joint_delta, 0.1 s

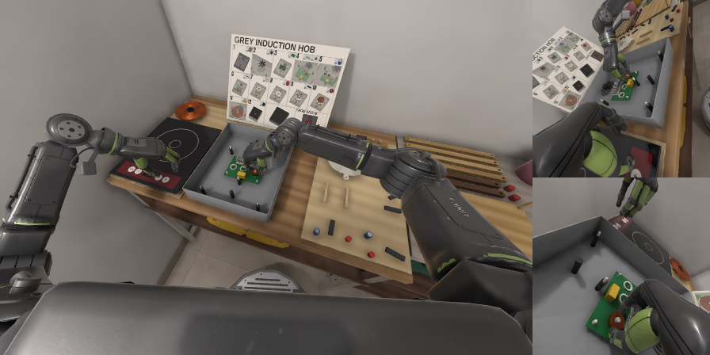R joints 69 17 -83 81 80 -51 -16, 491 66 31, -1 1 -100, 25 97 1, 13, tips 17 26 124, 15 64 125, 7 45 63, -10 43 56, -22 42 51. L joints 15 54 3 106 87 -88 -44, 418 338 110, 4 -2 -100, -48 88 -4, 37, tips 15 -21 124, 23 -73 125, 7 -72 125, -10 -40 66, -22 -39 60. Torso joints 447. Base. Head 3 55. Camera 95 6 555, 57 3 -82, 5 -100 0

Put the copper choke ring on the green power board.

R499500500499500500499487t500505499i500496499m500500500r500500500l500500500 L500500500499500500500499t500500500i500499500m500500500r500500500l500500500 B500500500
